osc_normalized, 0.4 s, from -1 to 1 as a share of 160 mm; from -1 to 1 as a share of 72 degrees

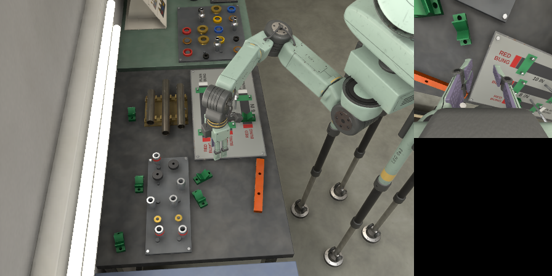R 625 -163 65, -1 0 -100, -6 -100 0, 43. Base. Camera 998 522 1165, -26 -54 -80, -89 45 -1

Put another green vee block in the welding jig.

[0.380, 0.219, -0.064, 0.004, -0.001, 0.090, 0.28, 0.000, 0.000, 0.000]
